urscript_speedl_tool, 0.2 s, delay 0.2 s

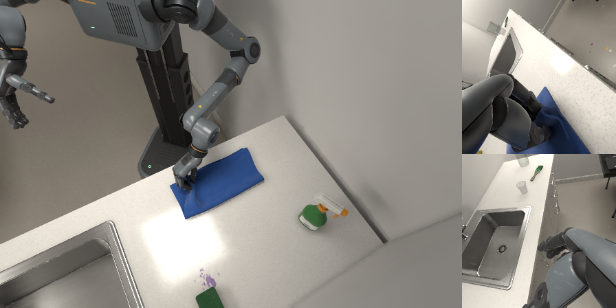R -517 627 465, 57 65 -51, -82 41 -40, 96, tips 17 -13 122, 29 106 124, 6 107 125, -18 107 121. L -129 957 405, 15 94 -31, 87 2 48, 5, tips 17 -33 124, 24 -56 125, 6 -54 125, -13 -53 121. Camera 1890, 2 88 48, 100 -3 0

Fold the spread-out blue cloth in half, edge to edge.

speedl(in_tool([0.000, 0.000, 0.000, 0.00, 0.00, 0.00]), a=5) # right
rq_move(0) # right
set_thumb([0.000, 0.000, 0.000]) # right
set_index([0.000, 0.000, 0.000]) # right
set_middle([0.000, 0.000, 0.000]) # right
set_ring([0.000, 0.000, 0.000]) # right
speedl(in_tool([-0.006, 0.003, -0.017, 0.00, 0.00, 0.00]), a=5) # left
rq_move(255) # left
set_thumb([0.002, -0.022, -0.007]) # left
set_index([-0.001, 0.015, -0.007]) # left
set_middle([0.000, 0.005, -0.002]) # left
set_ring([0.000, 0.000, 0.000]) # left
